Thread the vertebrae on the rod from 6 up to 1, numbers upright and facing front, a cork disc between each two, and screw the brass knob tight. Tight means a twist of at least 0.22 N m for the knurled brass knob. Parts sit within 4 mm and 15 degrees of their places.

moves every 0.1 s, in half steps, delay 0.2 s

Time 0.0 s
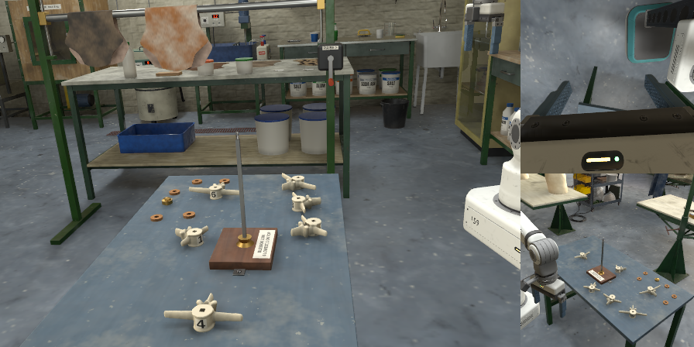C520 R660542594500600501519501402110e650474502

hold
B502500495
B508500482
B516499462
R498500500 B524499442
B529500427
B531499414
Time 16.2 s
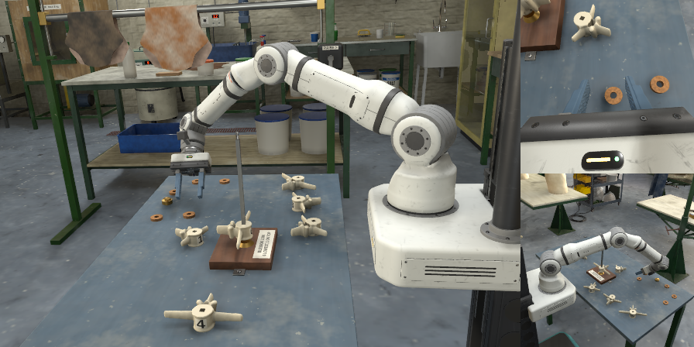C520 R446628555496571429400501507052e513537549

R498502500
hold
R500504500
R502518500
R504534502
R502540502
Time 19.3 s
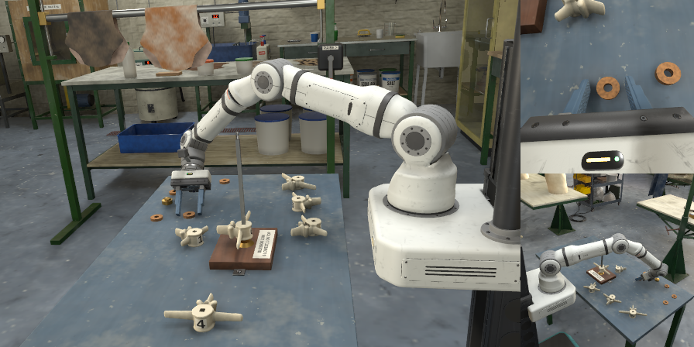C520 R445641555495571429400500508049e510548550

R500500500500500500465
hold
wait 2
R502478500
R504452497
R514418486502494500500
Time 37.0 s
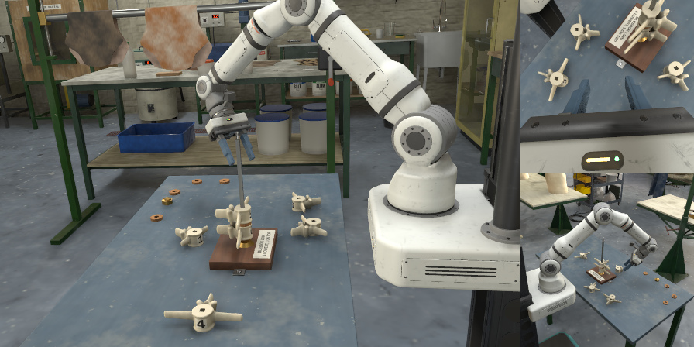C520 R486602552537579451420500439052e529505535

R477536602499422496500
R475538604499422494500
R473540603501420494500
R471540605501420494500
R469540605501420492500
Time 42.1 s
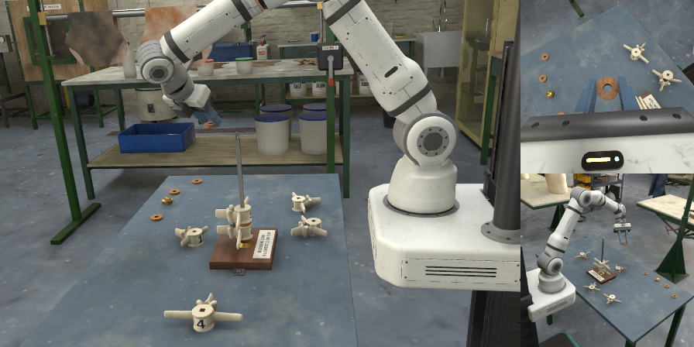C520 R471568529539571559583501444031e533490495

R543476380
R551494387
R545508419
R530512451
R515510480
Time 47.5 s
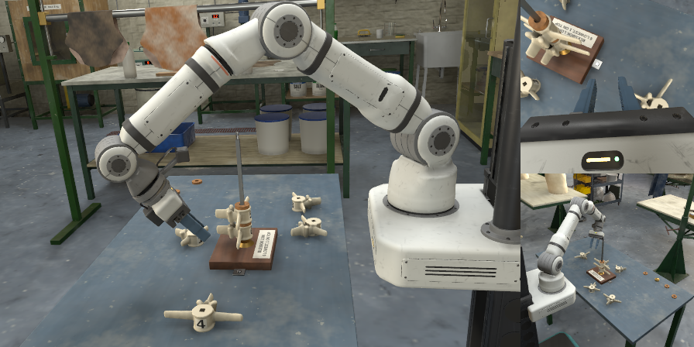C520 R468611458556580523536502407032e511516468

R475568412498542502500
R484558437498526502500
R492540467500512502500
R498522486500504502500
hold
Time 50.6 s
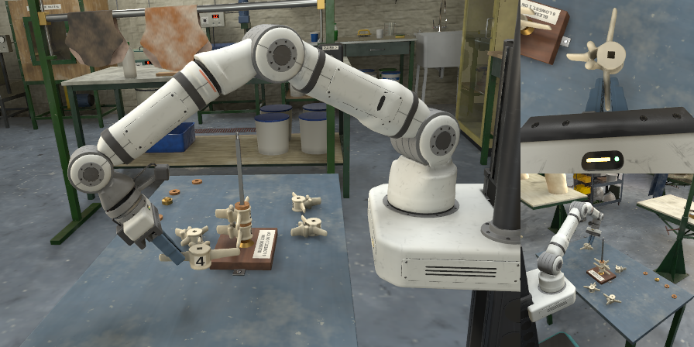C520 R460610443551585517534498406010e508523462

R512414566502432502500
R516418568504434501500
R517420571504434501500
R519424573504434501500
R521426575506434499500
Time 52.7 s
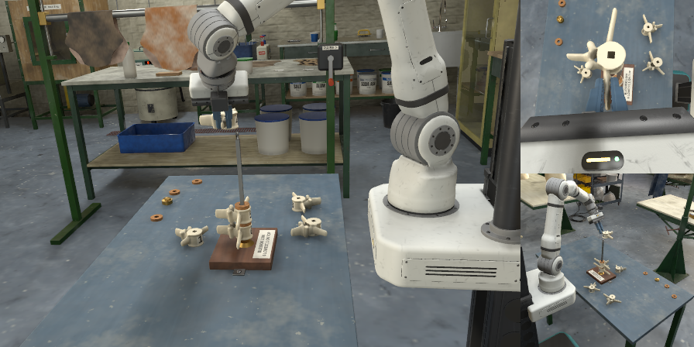C520 R482562492497582557600502503010e564477485

R508510499
R502514500
R500518500
R500522500
R500526500
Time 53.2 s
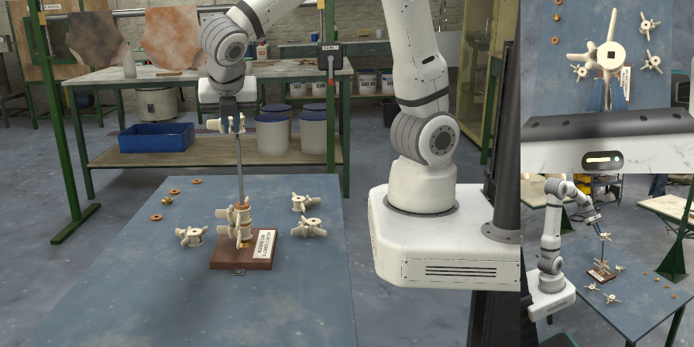C520 R485564491497582557600502503010e566476486

R500534500
R500554500
R500578500
R500596500
R500604500
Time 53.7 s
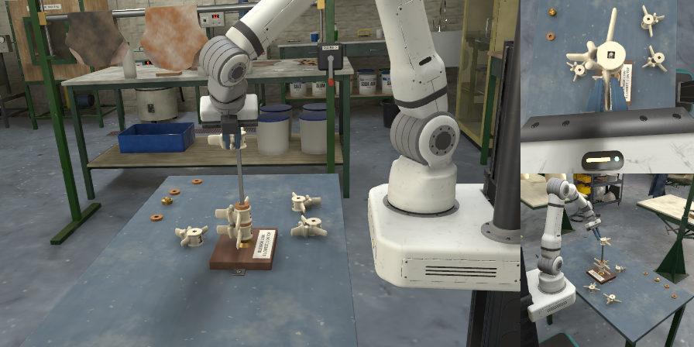C520 R484573491497582557600502503010e562477484

R500604500
R500596500
R500574500
R502550500
R502530500
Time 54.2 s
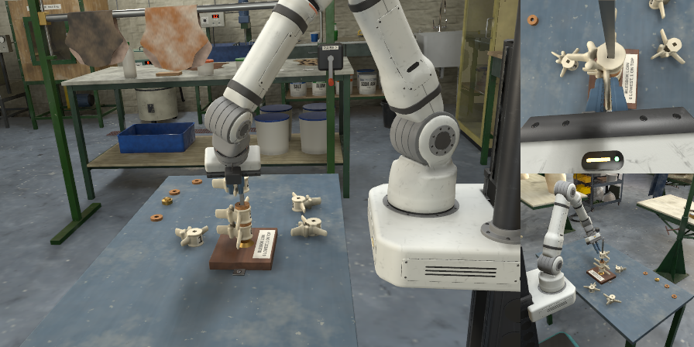C520 R484602491497582557600502503010e547483479

R500520500
R500510500
hold
hold
R500500500500500502513
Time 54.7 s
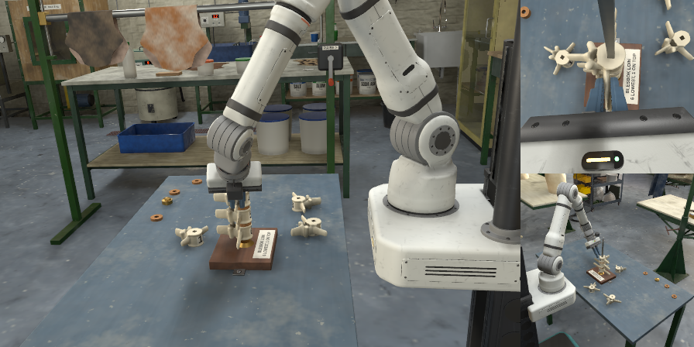C520 R484608491497582557600502503010e541487477

hold
R500500500500500500500
R500498500
hold
hold
hold
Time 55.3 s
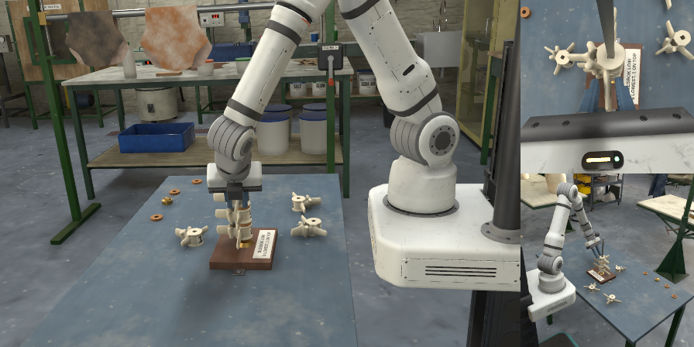C520 R484608491496582557600502503023e541487477

R501480490
R497456479500500500529
R472432484
R439422502
R419436538500504498500
R412462572502506498500
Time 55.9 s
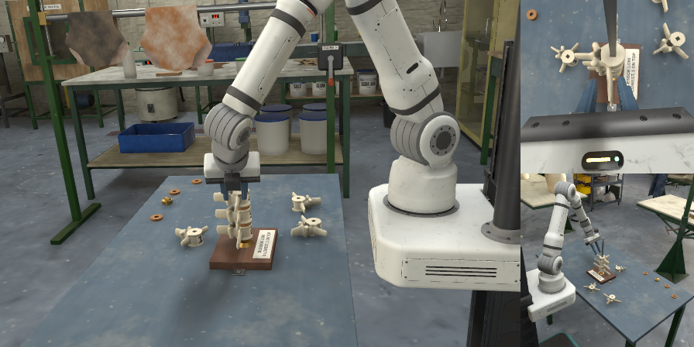C520 R482600488496582557600503503034e545484477

R417486596504510499500
R428498608506512501500
R439508615508512501500
R447516618508512499500
R452524621506512499500
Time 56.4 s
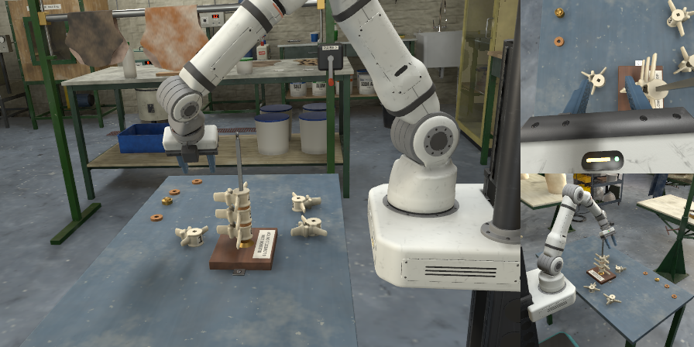C520 R462590507501581559600501496052e536489485

R458528622506512499500
R466530625508512499500
R470532623508514499500
R472536624508514499500
R476538624508512499500
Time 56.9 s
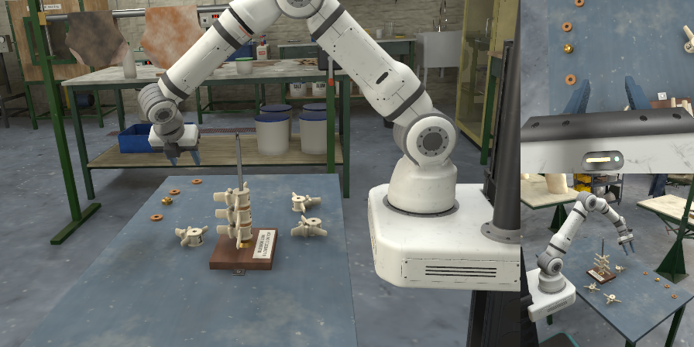C520 R450596539510577563599500485052e522499497

R480540625508512499500
R484542625506512499500
R486544623506512499500
R488546624506510499500
R489546622506506499500
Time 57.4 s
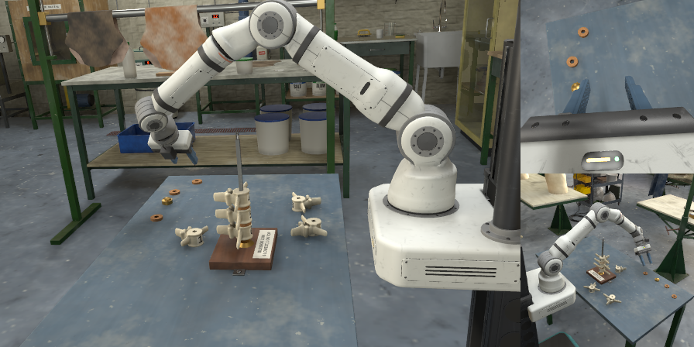C520 R444606571519573565596500473052e510514513

R491548622504504501500
R493550620
R497552619
R497554617
R498554609
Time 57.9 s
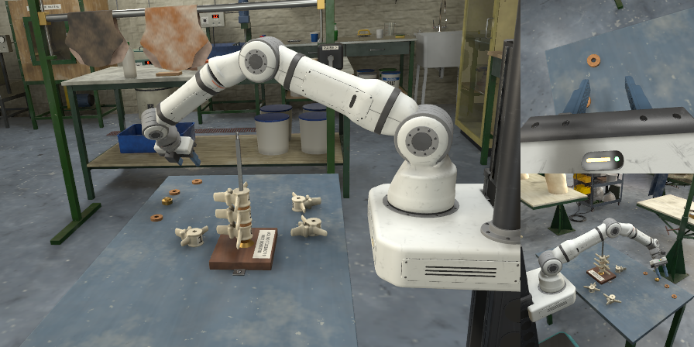C520 R442618604524571566594500466052e504535530

R500546579
R502532547
R500514518
hold
hold
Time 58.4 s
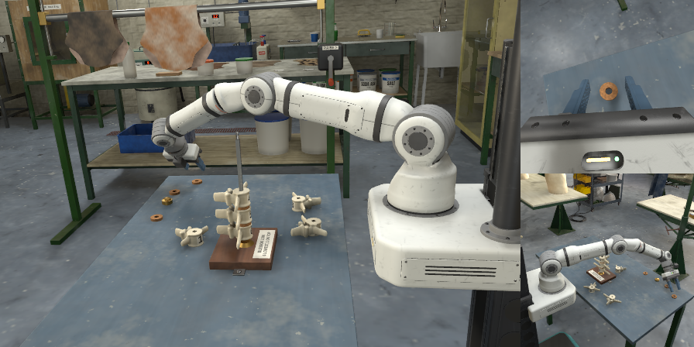C520 R442630627524571566594500467052e503556543

hold
R502518500
R504538501
R504546501
R500538500500500500490
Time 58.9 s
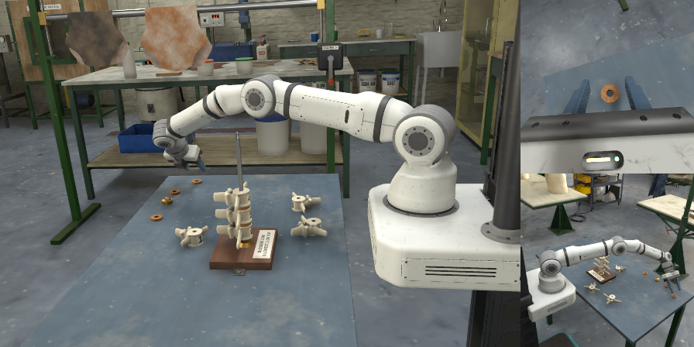C520 R442631628523571567594500467052e503557543

R500528500
R500516500
R500506500
hold
hold
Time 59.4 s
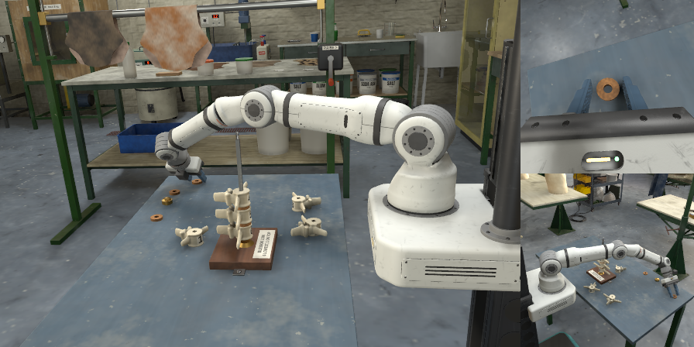C520 R442640628524571567594500467042e503564544

R500500498500500500460
R500500498500500500460
R500498500500500500467
hold
hold
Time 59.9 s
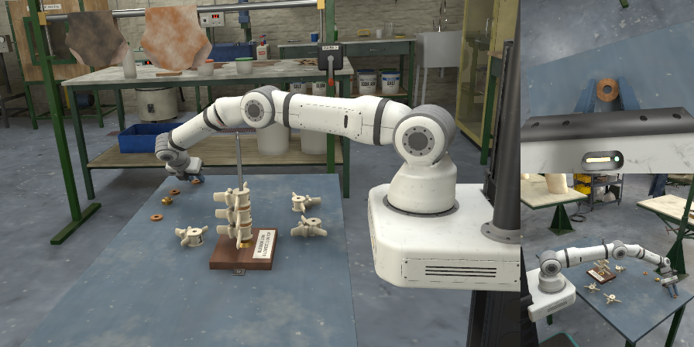C520 R442641627523571567594500467032e503564544

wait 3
R500476498
R503452492500502500500
R512424467500510502500
R526410439498520504500
R535408416495536505500
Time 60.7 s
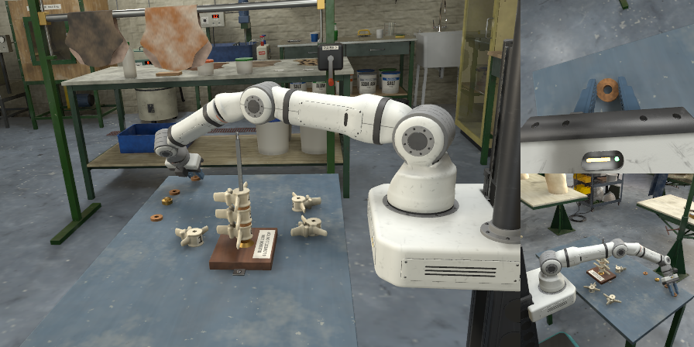C520 R442636627524571567594500466031e503559544

R540420406493550507500
R541432402493560507500
R541436400493566507500
R543438399493568505500
R541440398494570503500
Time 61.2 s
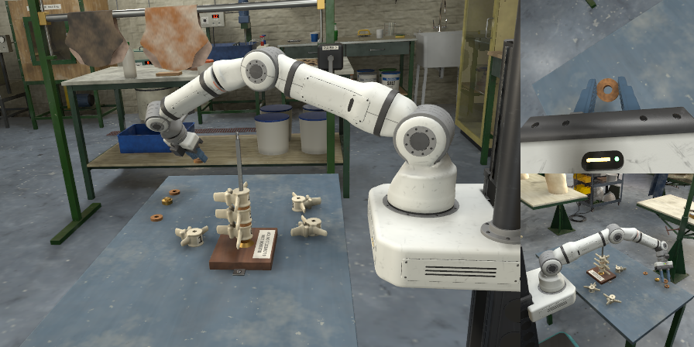C520 R451615607540575553577504437031e505538536

R539442396492570503500
R538442394492570503500
R538442394494570501500
R537444396494572499500
R535444396492572497500
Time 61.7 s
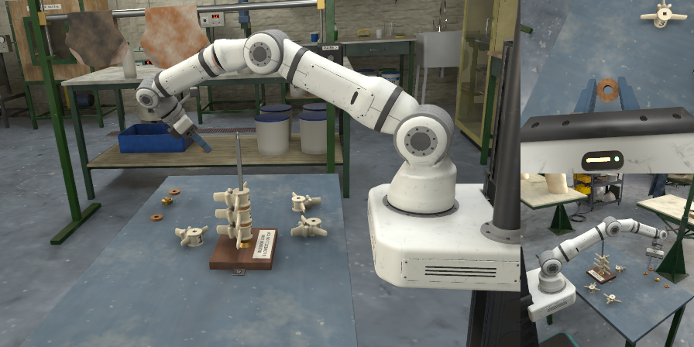C520 R460601583557579522533502406031e508527531

R535444396493570495500
R534444393493568495500
R532446393493570493500
R531446395493570493500
R531446395493568491500
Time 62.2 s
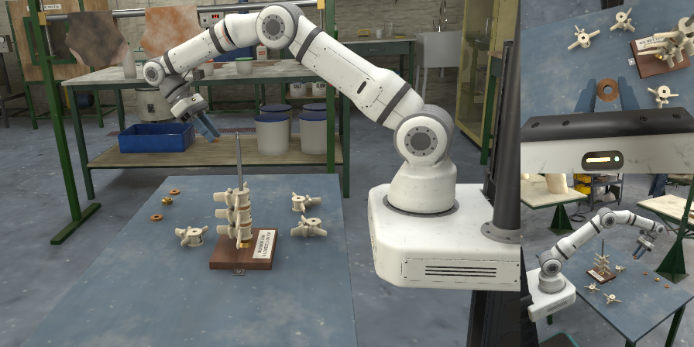C520 R470585553558578477466498406031e517512527

R532444393495564491500
R532444391495560491500
R534446389495548491500
R536450392495534493500
R529464415497520496500
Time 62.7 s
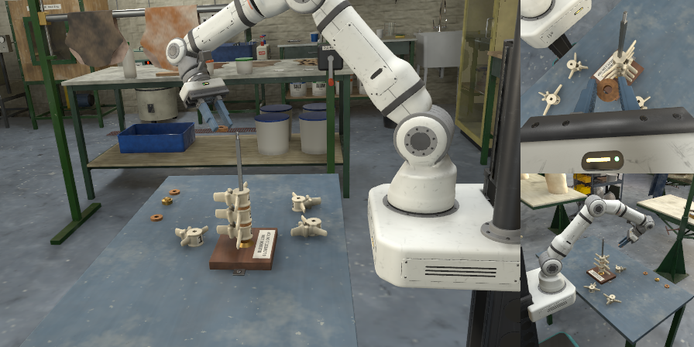C520 R477572528541574447422498437031e533494520

R519478446
R507492477
hold
hold
hold
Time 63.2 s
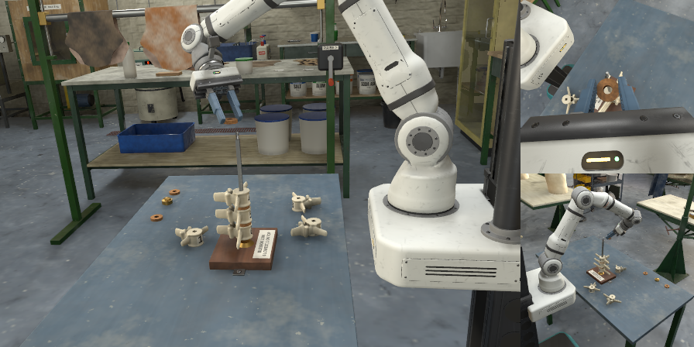C520 R484563506532571437411500455031e545485511

R505500489
R511502477
R516504470
R516506470
R513506475
R510508483
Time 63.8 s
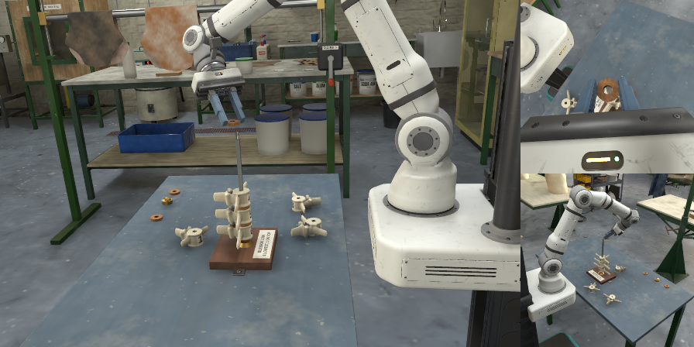C520 R486563502532571437411500455031e547484509

R505512493
R500516498
R500520500
R500522500
R500528502
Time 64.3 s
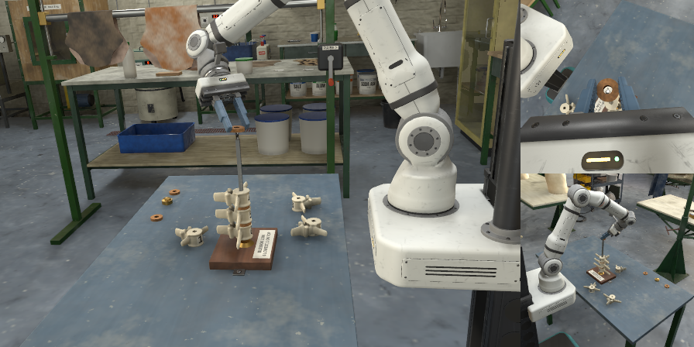C520 R488566498532571437411500455031e548483508

R500536502
R500558500
R500582500
R500600500
R500602500
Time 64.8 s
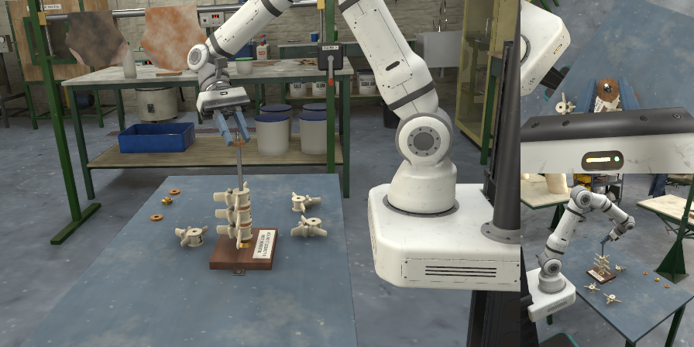C520 R488576499532571437411500455031e544485509

R502582500
R500558500
R500536500
R500522500
R500512500
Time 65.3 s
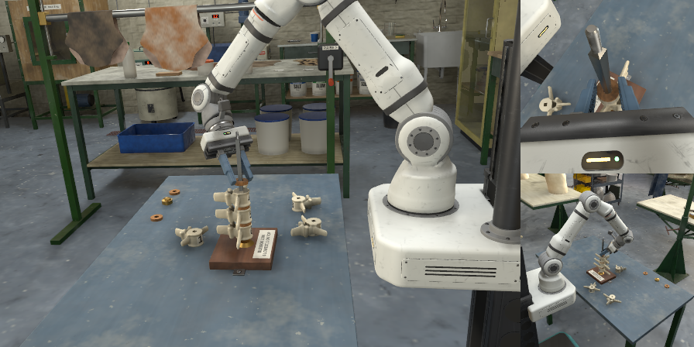C520 R488598499532570437411500455031e533492513

hold
hold
R500500500500500500513
R500498500
hold
hold
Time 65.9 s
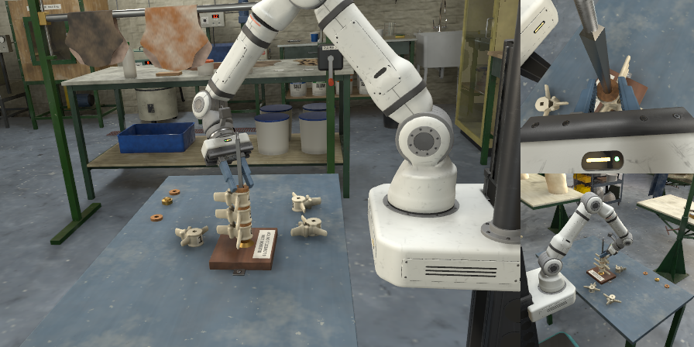C520 R488601499532571437411500455031e531494514

hold
hold
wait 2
R492486517
R485474540500502500487
R488470577502502500500
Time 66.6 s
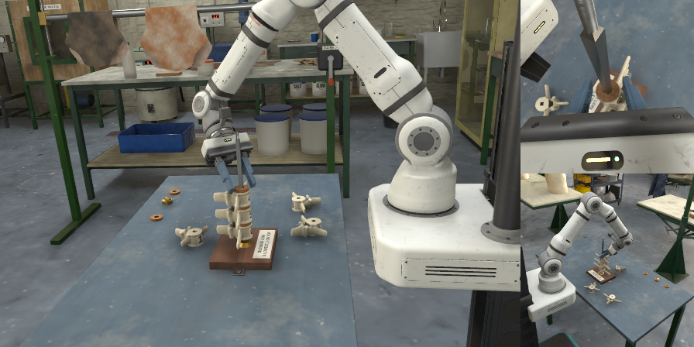C520 R488601499532571437411500455044e531494514

R503476605504502501500
R523496618506506503500
R544518618509510505500
R556538612511510505500
R563546607514510504500
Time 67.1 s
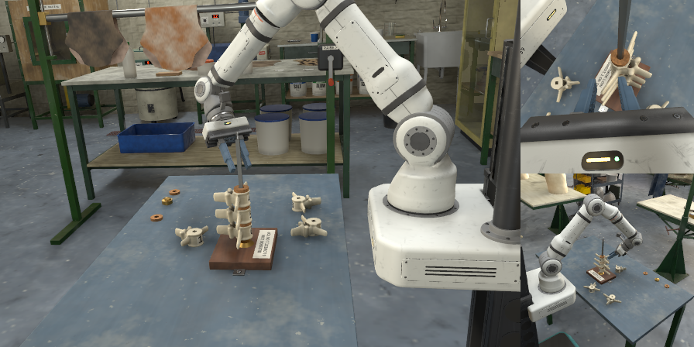C520 R488596520529572438409500458031e534494522

R566554601514512504500
R569560595512512503500
R571566592510508503500
R571570590508506503500
R572574584506504501500
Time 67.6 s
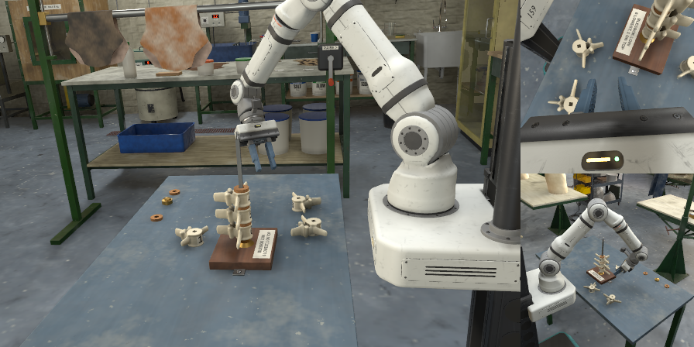C520 R504608547520579443405500468031e542496536

R569574575
R550560551
R531542528
R513522510
hold
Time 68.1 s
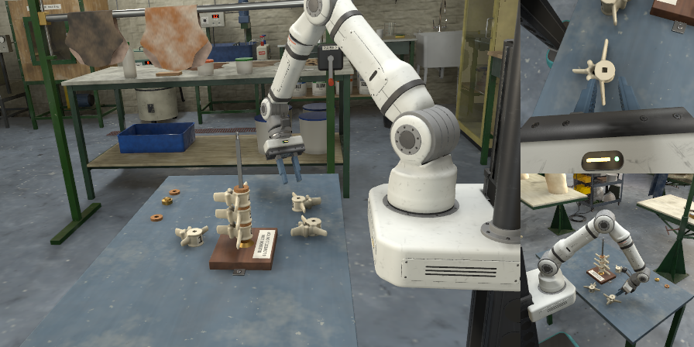C520 R521626567517581444404500471031e545505553

hold
hold
hold
R502518500
R504538501
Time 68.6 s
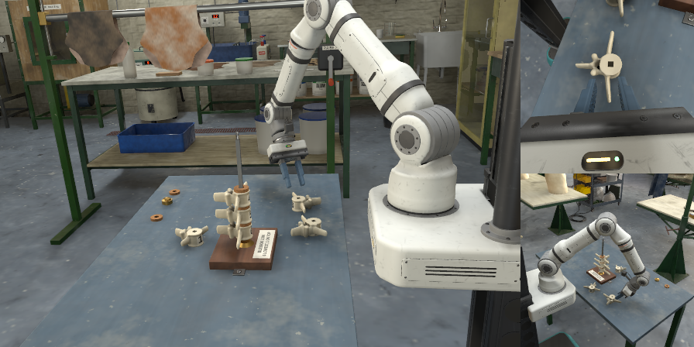C520 R523629569517582445404500470031e545506555

R504546502
R502540500500500500491
R500528500
R500518500
hold
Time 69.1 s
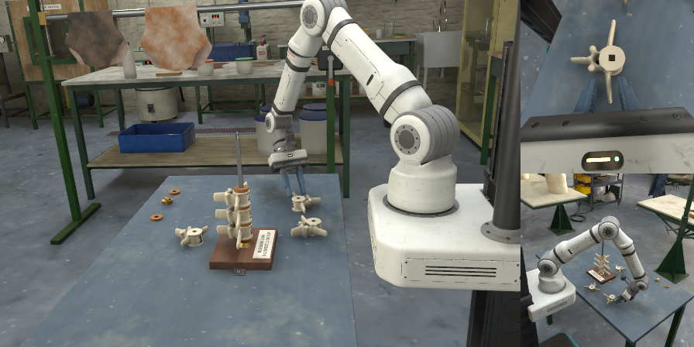C520 R524636569517582445404500470031e543511558

hold
R500500500500500500478
hold
hold
hold
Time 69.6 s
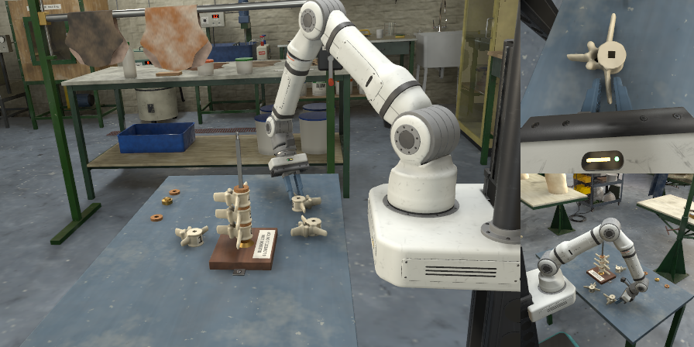C520 R524639569517582445404500470014e542513559

hold
hold
R500476498
R497448494500496500500
R487416478500482500500
R477400459500466500500
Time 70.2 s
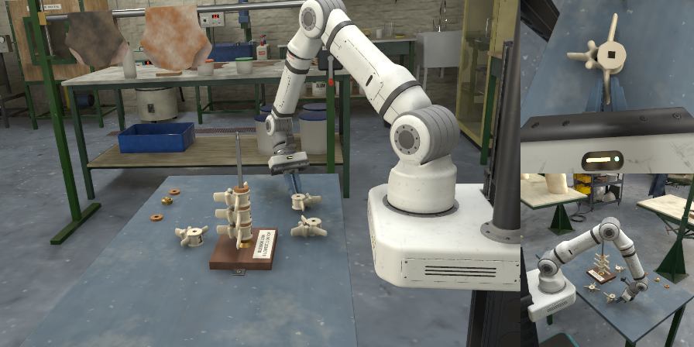C520 R524638569517582445404500470010e543512558

R470402448500448500500
R469414446498434500500
R466426449498424500500
R466430453498422500500
R466432453500422500500
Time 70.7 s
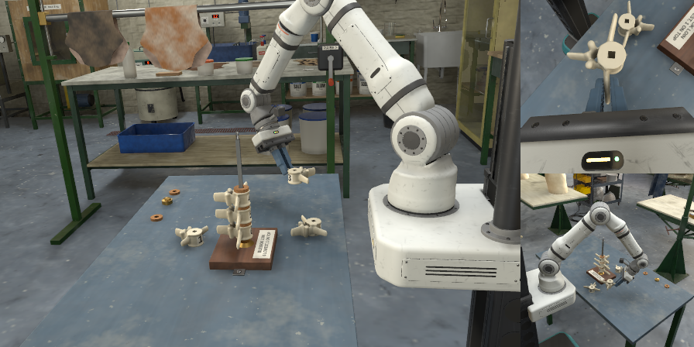C520 R517613557538582457426500433010e542498540

R465434455500424500500
R462436453500424500500
R459436455500422500500
R460436453500422498500
R458438452498422498500
